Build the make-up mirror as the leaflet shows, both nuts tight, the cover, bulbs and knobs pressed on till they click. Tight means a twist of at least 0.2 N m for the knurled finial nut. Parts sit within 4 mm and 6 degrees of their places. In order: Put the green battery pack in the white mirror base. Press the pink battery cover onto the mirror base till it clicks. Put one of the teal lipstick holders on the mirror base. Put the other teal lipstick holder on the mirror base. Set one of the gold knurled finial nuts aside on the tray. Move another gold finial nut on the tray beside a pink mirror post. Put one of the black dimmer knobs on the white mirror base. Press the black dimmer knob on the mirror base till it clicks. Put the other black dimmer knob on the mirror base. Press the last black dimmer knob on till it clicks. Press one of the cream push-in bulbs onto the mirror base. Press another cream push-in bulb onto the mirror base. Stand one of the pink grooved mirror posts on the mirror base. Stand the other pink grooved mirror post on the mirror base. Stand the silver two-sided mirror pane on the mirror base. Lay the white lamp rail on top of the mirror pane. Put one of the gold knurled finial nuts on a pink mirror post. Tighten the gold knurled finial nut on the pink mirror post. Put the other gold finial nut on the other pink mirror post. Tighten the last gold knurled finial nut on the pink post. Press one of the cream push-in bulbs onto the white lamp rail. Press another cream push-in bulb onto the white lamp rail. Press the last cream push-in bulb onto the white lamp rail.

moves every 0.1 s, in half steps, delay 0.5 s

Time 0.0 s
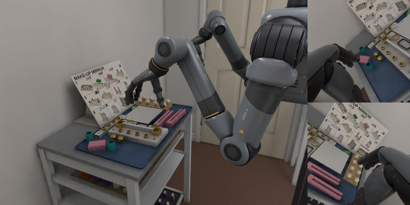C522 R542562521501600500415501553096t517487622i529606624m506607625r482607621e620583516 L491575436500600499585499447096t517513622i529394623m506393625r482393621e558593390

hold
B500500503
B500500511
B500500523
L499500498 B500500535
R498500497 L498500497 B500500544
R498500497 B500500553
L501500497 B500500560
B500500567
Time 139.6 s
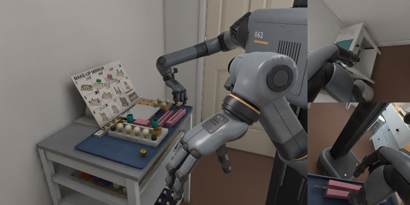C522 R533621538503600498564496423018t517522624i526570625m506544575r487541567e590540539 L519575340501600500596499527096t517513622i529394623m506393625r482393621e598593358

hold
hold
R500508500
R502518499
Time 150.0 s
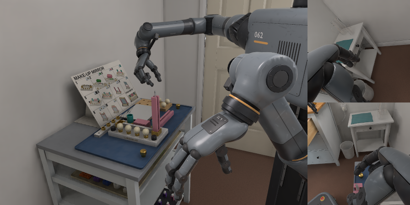C522 R499571486553577465428519433024t517518624i526573625m506544574r487540566e578522541 L519575339501600500596499527096t517513622i529394623m506393625r482393621e598593358

R528570563527548510500t500498500e582582447
R528570563527548510500t500499500e573570443
R527572561526548508500e565548448
R526574559526548508500e554548442
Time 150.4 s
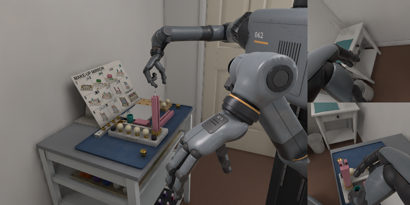C522 R505582501535587464408524468016t517524623i525569625m506544575r487540567e601537538 L519575340501600500596499527096t517513622i529394623m506393625r482393621e598593358

R526574559527548510500e545564427
R526572559527546510500e533566422
R525572557526546508500e524560426
R521570551523544507500e510556431
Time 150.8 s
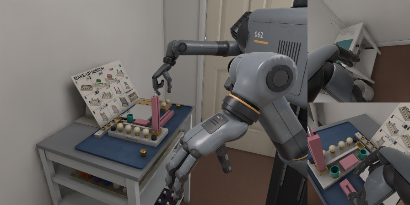C522 R510596514518594471402520504020t517521624i526572625m506544575r487540567e614549529 L519575340501600500596499527096t517513622i529394623m506393625r482393621e598593358

R514562540520536507500
R511552526515524505500
R504542511508512502500
R499528503503504501500
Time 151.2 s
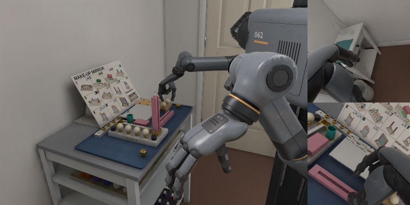C522 R515611529504599486410509542020t517521624i526572625m506544575r487540567e625561514 L519575340501600500596499527096t517513622i529394623m506393625r482393621e598593358

hold
hold
hold
hold
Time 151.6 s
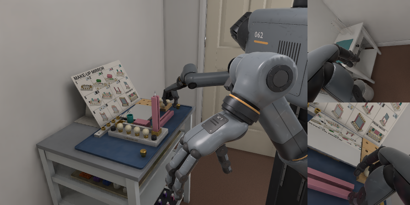C522 R519625540497600501425497566020t517521624i526572625m506544575r487540567e626572500 L519575339501600500596499527096t517513622i529394623m506393625r482393621e598593358

R499500498
R499504498
R499514498
R502522499
R502530499
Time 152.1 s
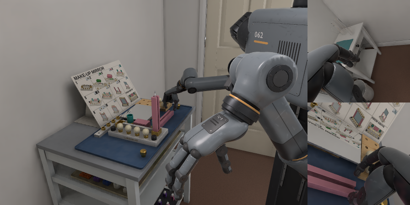C522 R519627540497600502426496567020t517521624i526572625m506544575r487540567e626573500 L519575339501600500596499527096t517513622i529394623m506393625r482393621e598593358

R499532498t500505500i499495500
R500528500
R500518500t500505500i499495500
Rt500502499i500497499r500500499
R502502499t501507498i499493498m500500498r500500498
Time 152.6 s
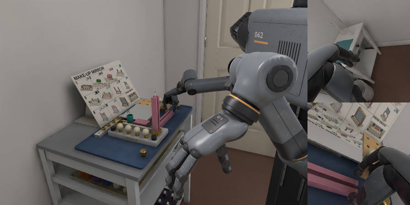C522 R519630540497600502426496567020t517521624i526572625m506544575r487540567e625573499 L519575339501600500596499527096t517513622i529394623m506393625r482393621e598593358

Rt502511497i499488496m500500497r500500497
Rt502513497i499487496m500500497r500500497
Ri499488497m500500497r500500497
Rm500500497r500500497
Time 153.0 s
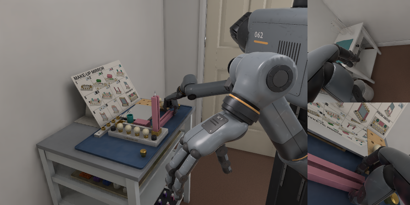C522 R519636539497600502426496567016t516524624i525569625m506544575r487540567e624575497 L519575339501600500596499527096t517513622i529394623m506393625r482393621e598593358

R500496500m500500497r500500497
R499486498m500500497r500500497
R497472495
R495456491m500500497r500501497
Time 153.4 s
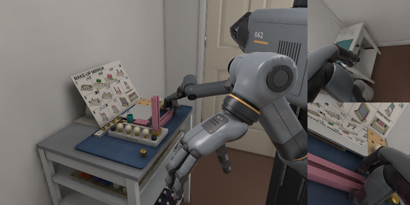C522 R519636539497600502426497567014t516525623i525567624m506544573r487540564e624575497 L519575339501600500596499527096t517513622i529394623m506393625r482393621e598593358

R492444486
R491434480m500500497r500501498e502490515
R486430473e497492515
R482432466m500501498r500501499e490498515
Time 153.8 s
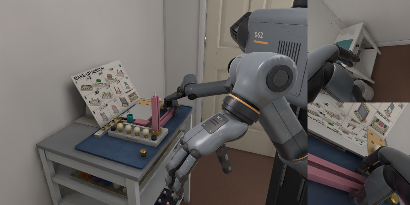C522 R519634539497600502426497567014t516525623i525567625m506544568r487540560e625575497 L519575340501600500596499527096t517513622i529394623m506393625r482393621e598593358

R480440463e485502514
R481450465
R484462470
R490474478
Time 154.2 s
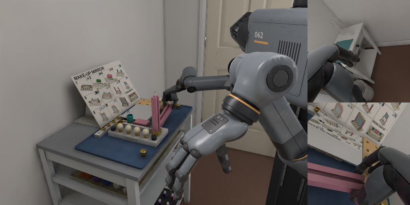C522 R517621536497600502426496567014t516525623i525567625m506544565r487542557e625573500 L519575340501600500596499527096t517513622i529394623m506393625r482393621e598593358

R493486488
R497494495
hold
hold
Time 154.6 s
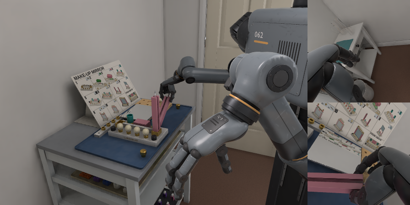C522 R514610529497600502426496567014t516525623i525567625m506545564r486542557e623573502 L519575339501600500596499527096t517513622i529394623m506393625r482393621e598593358

R500498500
Rt504522494i498478492m500500501r500500501
R500494500t506535486i497466484
R500490500t507539483i497463480
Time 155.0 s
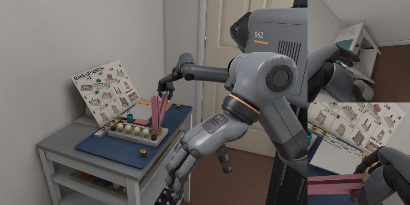C522 R512606526497600502426496567014t516525623i525567625m506545564r486542557e621574503 L519575340501600500596499527096t517513622i529394623m506393625r482393621e598593358

R500482500t509540483i497462480m500500499r500500499
R500472500t510539483
R500454500i497462480
R499440498t511538483i497463481
R496446498502498499500t512536485i497465483
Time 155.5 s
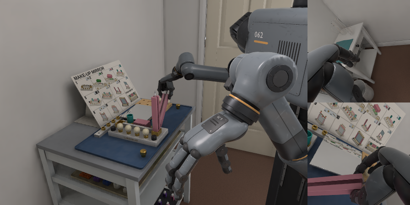C522 R512605526497600502426496567013t514526623i525567625m506545565r487542558e621574503 L519575340501600500596499527096t517513622i529394623m506393625r482393621e598593358

R492452502504496502500t512535486i497466484e459544466
R492460502504496502500t511534486i497467484e409606377
R494468497503496501500t510533487i497467485e370610335
R493472492502496499500t510532488i498468486e363570355
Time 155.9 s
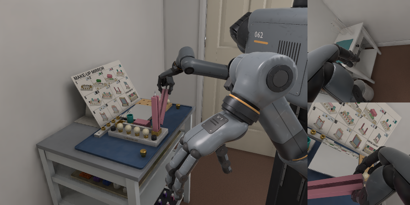C522 R512597526497600502426496567012t512527623i525566624m506545564r486542557e620574504 L519575340501600500596499527096t517513622i529394623m506393625r482393621e598593358

R488468491502490499500e376534397
R467454487508474502500t509531488i497469486e401512454
R444448484516460507500t508531489e437500507
R433464481518454510500t508530489i498470487e487496549
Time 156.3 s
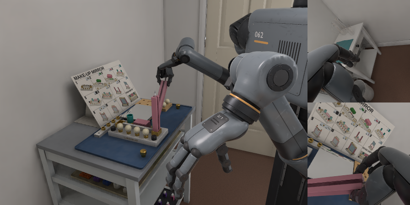C522 R511587526495600504424494565013t514527623i525567625m506545564r486542556e609585494 L519575340501600499596499527096t517513622i529394623m506393625r482393621e598593358

R429484479519450512500e530492578
R429496479519448512500e545482592
R431500478517450513500e531480577
R432502480517450513500
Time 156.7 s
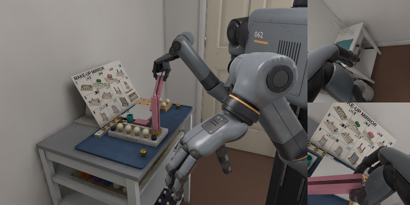C522 R504578523492599507416489552013t516526623i525567625m506545564r486542556e582594472 L519575339501600500596499528096t517513622i529394623m506393625r482393621e598593358

R429502479517448513500e497480550
R428500480517448513500e488478551
R431502481517450513500
R431502481515450514500
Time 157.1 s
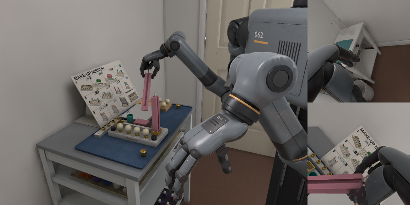C522 R489575519480597516404478515013t517526623i525567625m506545564r486542556e584592487 L519575339501600500596499527096t517513622i529394623m506393625r482393621e598593358

R431502481515448514500
R431502481516450511500t506531488i497469486
R434506483516454511500
R449522488513462511500
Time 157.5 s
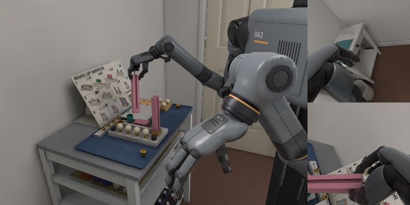C522 R473575515465592519408470474013t517526623i525567625m506545564r486542556e583588499 L519575339501600500596499527096t517513622i529394623m506393625r482393621e598593358

R464534491509474507500
R483532494502486503500
R496524498
R502514499500500500500
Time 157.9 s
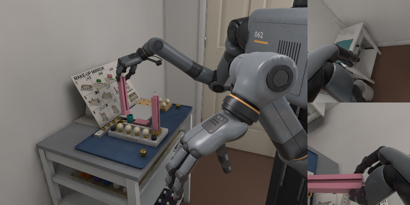C522 R455576510450585513431469435013t516526623i525567625m506545564r486542556e572580510 L519575340501600500596499527096t517513622i529394623m506393625r482393621e598593358

hold
hold
R497502499503500501500
R496506498504500500500
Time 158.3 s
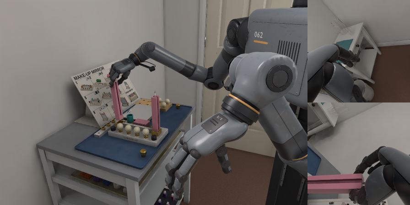C522 R450582509445583509441470425013t516526623i525567625m506545564r486542556e569579512 L519575340501600500596499527096t517513622i529394623m506393625r482393621e598593358

R498508497
R500510500
R500506504
R498502508
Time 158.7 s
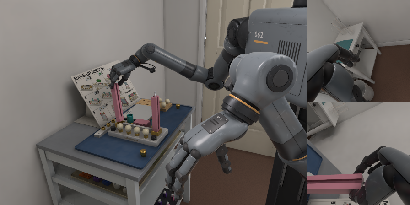C522 R450583509445583510441470425013t516526623i525567625m506545564r486542556e570579511 L519575340501600500596499527096t517513622i529394623m506393625r482393621e598593358

R497498511
R498498508
R502498499504500502500
R506498490509500504500
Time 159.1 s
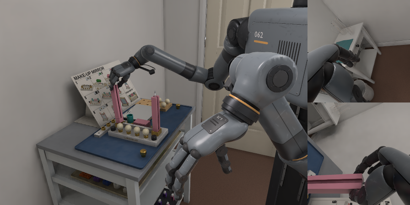C522 R449585509446583511441471425013t516526623i525567625m506545564r486542556e570580511 L519575339501600500596499527096t517513622i529394623m506393625r482393621e598593358

R513500478515500505500
R517500467519500509500e525516483
R518502464521498511500
R517502467519498509500
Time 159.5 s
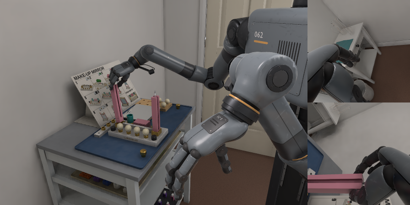C522 R449585510445583512441472424013t516526623i525567625m506545564r486542556e570579511 L519575340501600500596499527096t517513622i529394623m506393625r482393621e598593358

R512504477513500506500
R508506486508500505500
R505512492
R502516496
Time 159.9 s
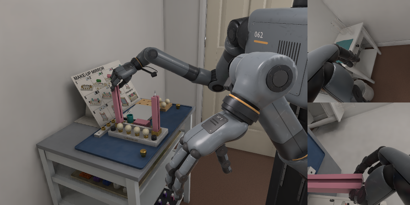C522 R451585505441578521443477421013t517526623i525567625m506545564r486542556e573581509 L519575340501600500596499527096t517513622i529394623m506393625r482393621e598593358

R501514497
R501514497
R501512497
R500506500
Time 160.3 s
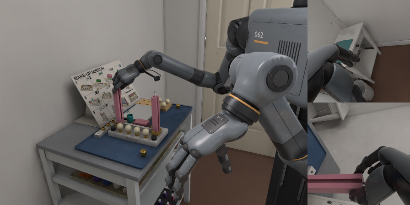C522 R454586501437573527444482419013t516526623i525567625m506545564r486542556e578583507 L519575339501600500596499527096t517513622i529394623m506393625r482393621e598593358

R500502500
hold
hold
Rt506524492i498475490
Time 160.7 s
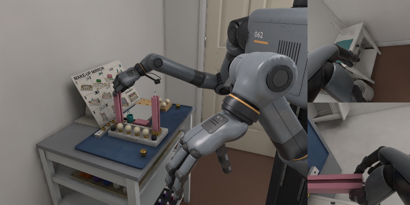C522 R454589500437573527444482419013t516526623i525567625m506545564r486542556e579584506 L519575339501600500596499527096t517513622i529394623m506393625r482393621e598593358

R500500500t502508498i499491498
Rt500499500i500501500
R498498501t500499500
Rt500499500i500502500
Rt500498500i500502500
Rt501494500i501505500m500500502r500499502
Ri501505500m500499505r500499505
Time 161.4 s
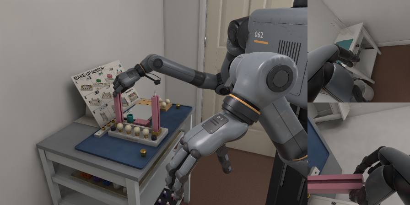C522 R454590500437573527444482419014t516525623i525567625m506545564r486542556e580584506 L519575339501600500596499527096t517513622i529394623m506393625r482393621e598593358

Rt501497500i500503500m500498507r500499505
Rm500499507r500499506
Ri500499500m500500506r500499505
Rr500499504
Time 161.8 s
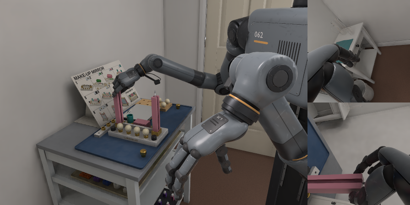C522 R454590500437573527444482419018t516523623i526571625m506545564r486542556e579584506 L519575340501600500596499527096t517513622i529394623m506393625r482393621e598593358

R502490499e501494495 L500490500e500490500
R502474499m500500501r500500501e501478495 L500474500e500474500
R500460500e500462500 L500460500e497462499
R500450500e499456503 L502452499e493458500
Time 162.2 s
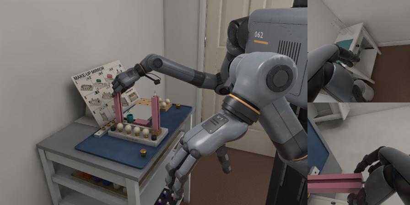C522 R454589500437573527444482419024t517519623i526574625m506543571r487541563e579584506 L519575339501600500596499527096t517513622i529394623m506393625r482393621e598593358

R500450500e499456503 L502450499e492456498
R500456500e500458500 L500454500e496458498
R500460500e502460499 L500460500e500460500
R500468500e503462498 L500468500e508462502
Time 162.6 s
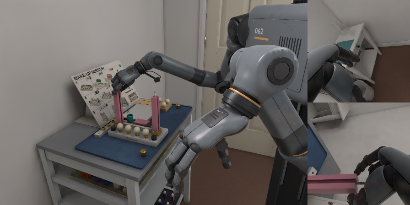C522 R454585500437573527444482419023t517519623i526574625m506544574r487540566e579582505 L519571340501600500596499527096t517513622i529394623m506393625r482393621e598591358

R500482500e505472497 L500482500e513472502
hold
hold
hold
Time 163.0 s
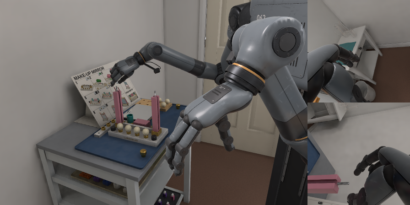C522 R454575500437573527444482419023t517519623i526574625m506543574r487540566e579572506 L519560339501600500596499527096t517513622i529394623m506393625r482393621e596581358

hold
hold
Rt500499501i500503501m500500502
Rt500491502i501512502m500503516
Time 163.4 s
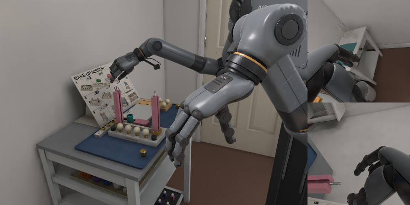C522 R454572500437573527444482419023t517519623i526574625m506543575r487540566e579567505 L519557339501600500596499527096t517513622i529394623m506393625r482393621e598575358

Rt500479501i502523501m500516536
Rt500473498i502524498m500547545
Rt500478497i502520496m500558532
Ri501510497m500542512
Rm500523501
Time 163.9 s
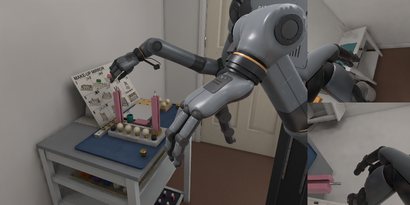C522 R454572500437573527444482419028t517516624i526578626m506543579r487540566e579567505 L519557339501600500596499527096t517513622i529394623m506393625r482393621e598575358

hold
Ri500499500m500499500
R501492502t500505502i499493502m500490500
R504482502504496500500t500511502i499489501m500489500
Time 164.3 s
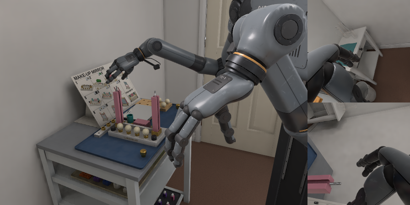C522 R454572500437573527444482419091t516490623i529602625m506593625r487540566e579567505 L519557339501600500596499527096t517513622i529394623m506393625r482393621e598575358

R514494508511488496500i499486501m500489500
R526518517518480492500t500511500i499489500m500489500
R536536525526472489500t500510500i499490500m500488500
R543548530531466486500t500510500i499490500m500488500
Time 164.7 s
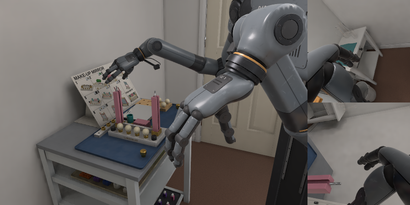C522 R454572500437573527444482419096t516488622i529605624m506604625r487540566e579567505 L519557339501600500596499527096t517513622i529394623m506393625r482393621e598575358

R546554531535462484500t500511500i499490500m500488500
R546556531535460484500t500510500i499490500m500488500e520464537 L500500500
R546554531535460484500t500509500i499488500m500487500
R546554531536462483500t500509500i499488500m500494500
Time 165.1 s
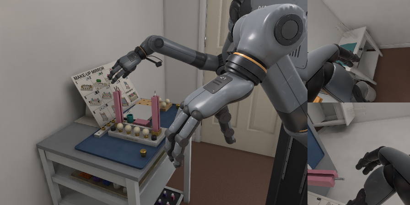C522 R458573503437572528453493412071t517501624i527589625m506589625r487540566e581563511 L519557339501600500596499527096t517513622i529394623m506393625r482393621e598575358

R549556532536462483500t500510500i499493500m500495500
R549556532535462481500i500497499m500498499
R548554530536462483500t501511498i499492498m500492498r500500499
R546554531536462483500t500502500i500499500m500499500r500500501
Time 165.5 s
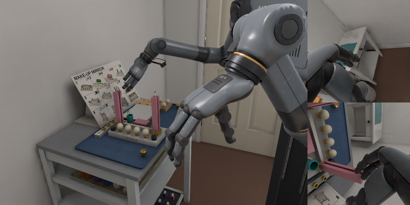C522 R468585510437572528482522404045t517514624i526577625m506573625r487540566e587555520 L519557340501600500596499527096t517513622i529394623m506393625r482393621e598575358

R546556531536462483500t500506499i500498500m500498500r500500501
R546556531536462483500t500499501i500503501m500503501
R549554532535462484500
R548552530535462484500
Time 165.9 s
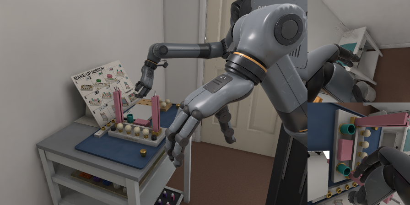C522 R479597517437572529514548413026t517524624i525567625m506567624r487540566e590547527 L519557340501600500596499527096t517513622i529394623m506393625r482393621e598575358

R541550527531466486500
R534544522526472489500
R521536516518482492500e497502499
R508528509509492495500
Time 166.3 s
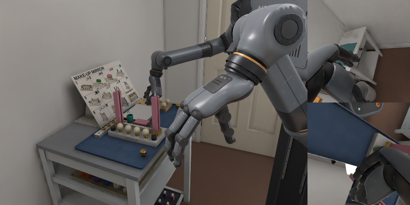C522 R489609524437571530544565438020t517528624i525565625m506565624r487540567e591540531 L519557339501600500596499527096t517513622i529394623m506393625r482393621e598575358

R501518502503498498500
hold
hold
hold
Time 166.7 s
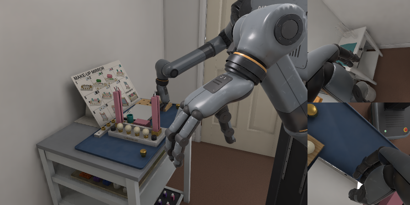C522 R498620530436571531562570466022t517527624i525566625m506566625r487540567e591535534 L519557340501600500596499527096t517513622i529394623m506393625r482393621e598575358

hold
R498500501
hold
R500500500
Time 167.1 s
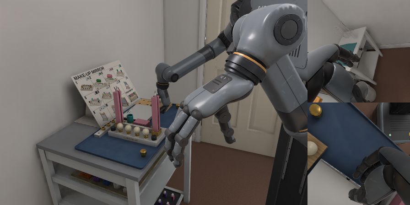C522 R498623530437571531564570470022t517527624i525566625m506566625r487540567e590537533 L519557340501600500596499527096t517513622i529394623m506393625r482393621e598575358

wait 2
R498512501
R495526503
R491536505
R489540504
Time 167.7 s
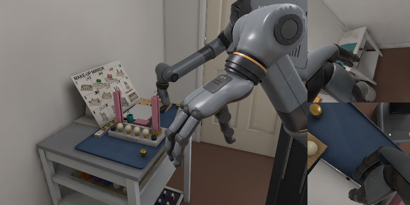C522 R498623530437571531564570469022t517527624i525566625m506566625r487540567e590537533 L519557340501600500596499527096t517513622i529394623m506393625r482393621e598575358

R490534503
R492524502
R497512502
hold
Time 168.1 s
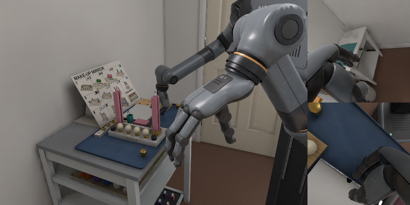C522 R497627531437571531564570469022t517527624i525566625m506566625r487540567e589538533 L519557339501600500596499527096t517513622i529394623m506393625r482393621e598575358

R493506504m500503501
R486504508m500504501
R483504510
R486506508t500505500i500496500m500500501
